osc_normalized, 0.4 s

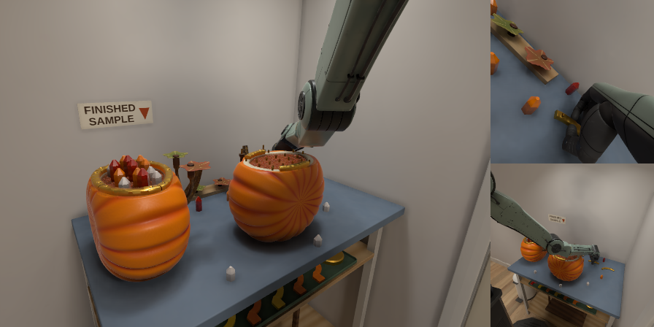R 615 -435 -2, 7 -11 -99, 99 -7 8, 3, tips 22 39 128, 24 69 130, 8 52 85, -14 48 75. Base. Camera -7 336 414, 64 -70 -31, -73 -68 2

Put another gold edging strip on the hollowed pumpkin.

[-0.005, 0.001, 0.044, 0.000, 0.000, 0.000, 1.00, 0.000, 0.000, 0.000, -0.002, -0.006, 0.000, 0.000, -0.001, -0.031, 0.000, 0.006, -0.024, 0.000, 0.000, 0.000]
